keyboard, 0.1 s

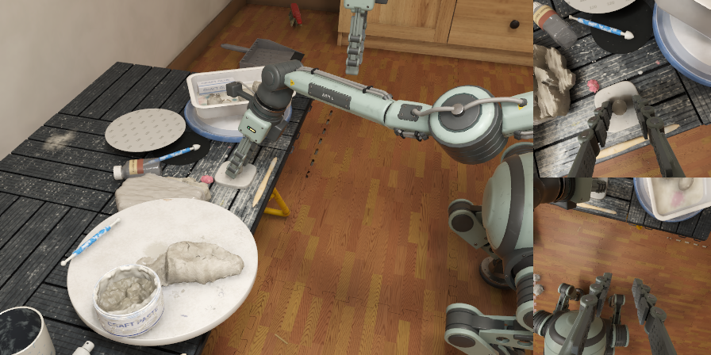R 167 440 913, 0 100 0, 28 0 96, 37. L -62 640 847, -36 92 18, 44 0 90, 37. Camera 972, 0 63 78, 100 1 0

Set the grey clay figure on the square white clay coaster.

R> a2 f2 w1 q2 j1 L> d1 r10 s1 j1
